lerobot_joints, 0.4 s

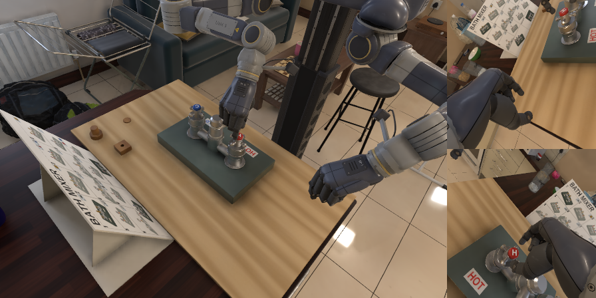R joints 8 89 -84 97 54 -82 69, 470 83 187, 2 2 -100, 94 34 2, 22, tips 15 21 124, 15 72 126, 6 43 74, -10 41 65, -22 39 59. L joints 78 84 -77 87 105 -72 -39, 485 361 186, 0 0 -100, -71 70 0, 21, tips 15 -22 125, 15 -72 126, 6 -43 74, -10 -40 66, -21 -39 60. Torso joints 646. Base. Camera 938 414 713, -53 -43 -73, -68 72 7
{"right_j1.pos": 8.3, "right_j2.pos": 88.8, "right_j3.pos": -83.6, "right_j4.pos": 96.8, "right_j5.pos": 54.1, "right_j6.pos": -81.6, "right_j7.pos": 69.1, "right_grip.pos": 23, "right_thumb_x.pos": 15.2, "right_thumb_y.pos": 21.2, "right_thumb_z.pos": 124.2, "right_index_x.pos": 15.3, "right_index_y.pos": 72.2, "right_index_z.pos": 125.6, "right_middle_x.pos": 6.1, "right_middle_y.pos": 43.5, "right_middle_z.pos": 73.7, "right_ring_x.pos": -9.9, "right_ring_y.pos": 41.0, "right_ring_z.pos": 65.3, "right_little_x.pos": -21.7, "right_little_y.pos": 39.4, "right_little_z.pos": 58.6, "left_j1.pos": 78.0, "left_j2.pos": 83.6, "left_j3.pos": -77.4, "left_j4.pos": 86.5, "left_j5.pos": 105.4, "left_j6.pos": -72.3, "left_j7.pos": -39.0, "left_grip.pos": 22, "left_thumb_x.pos": 14.8, "left_thumb_y.pos": -21.5, "left_thumb_z.pos": 124.6, "left_index_x.pos": 15.2, "left_index_y.pos": -72.2, "left_index_z.pos": 125.7, "left_middle_x.pos": 5.8, "left_middle_y.pos": -43.0, "left_middle_z.pos": 73.7, "left_ring_x.pos": -9.9, "left_ring_y.pos": -39.9, "left_ring_z.pos": 65.9, "left_little_x.pos": -21.4, "left_little_y.pos": -38.8, "left_little_z.pos": 59.8, "t1.pos": 646.4, "forward.pos": 0.0, "left.pos": 0.0, "turn_left.pos": 0.0}

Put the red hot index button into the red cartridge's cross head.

{"right_j1.pos": 8.4, "right_j2.pos": 89.6, "right_j3.pos": -82.4, "right_j4.pos": 96.7, "right_j5.pos": 55.3, "right_j6.pos": -82.3, "right_j7.pos": 68.2, "right_grip.pos": 24, "right_thumb_x.pos": 15.3, "right_thumb_y.pos": 19.2, "right_thumb_z.pos": 124.3, "right_index_x.pos": 15.2, "right_index_y.pos": 74.0, "right_index_z.pos": 125.6, "right_middle_x.pos": 6.0, "right_middle_y.pos": 43.4, "right_middle_z.pos": 74.1, "right_ring_x.pos": -9.9, "right_ring_y.pos": 40.1, "right_ring_z.pos": 65.7, "right_little_x.pos": -20.9, "right_little_y.pos": 39.5, "right_little_z.pos": 59.2, "left_j1.pos": 78.0, "left_j2.pos": 83.7, "left_j3.pos": -77.3, "left_j4.pos": 86.5, "left_j5.pos": 105.4, "left_j6.pos": -72.3, "left_j7.pos": -39.0, "left_grip.pos": 22, "left_thumb_x.pos": 14.9, "left_thumb_y.pos": -21.5, "left_thumb_z.pos": 124.6, "left_index_x.pos": 15.0, "left_index_y.pos": -72.1, "left_index_z.pos": 125.7, "left_middle_x.pos": 6.2, "left_middle_y.pos": -43.2, "left_middle_z.pos": 73.7, "left_ring_x.pos": -10.0, "left_ring_y.pos": -40.0, "left_ring_z.pos": 65.9, "left_little_x.pos": -21.6, "left_little_y.pos": -38.8, "left_little_z.pos": 59.5, "t1.pos": 647.3, "forward.pos": 0.0, "left.pos": 0.0, "turn_left.pos": 0.0}
